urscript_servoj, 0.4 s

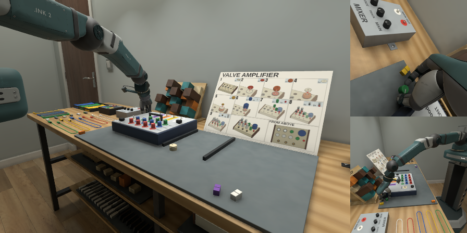R joints 2 84 34 35 0, 809 -14 27, -17 1 -99, 98 -4 -17, 12, tips 15 27 124, 16 66 125, 6 44 74. Torso joints 700. Base. Camera -104 -406 266, 94 23 -23, 24 -97 -1
servoj([0.0385, 1.4635, 0.5886, 0.6163, 0.0029])
rq_move(222)
set_thumb([0.015, 0.027, 0.124])
set_index([0.016, 0.066, 0.125])
set_middle([0.006, 0.044, 0.074])
set_torso([0.700])
set_base([0.000, 0.000, 0.0000])

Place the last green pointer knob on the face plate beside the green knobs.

servoj([0.0383, 1.4651, 0.5887, 0.6150, 0.0028])
rq_move(239)
set_thumb([0.015, 0.032, 0.124])
set_index([0.016, 0.062, 0.125])
set_base([0.000, 0.000, 0.0003])
